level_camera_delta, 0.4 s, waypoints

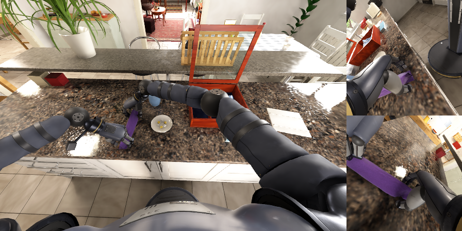R -229 531 423, -1 100 0, -100 -1 5, 56, tips 15 11 124, 23 82 126, 7 83 125, -10 40 66, -21 39 60. L -246 529 239, 1 100 0, -100 1 5, 52, tips 15 -13 124, 24 -80 125, 6 -80 125, -10 -40 66, -21 -39 60. Base. Head -6 52. Camera 547, 0 78 62, 100 0 0

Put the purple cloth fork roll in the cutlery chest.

R499507499500500500499t500500500i500500500m500500500r500500500l500500499 L500503500500500500499t500500500i500500500m500500500r500500499l500500499
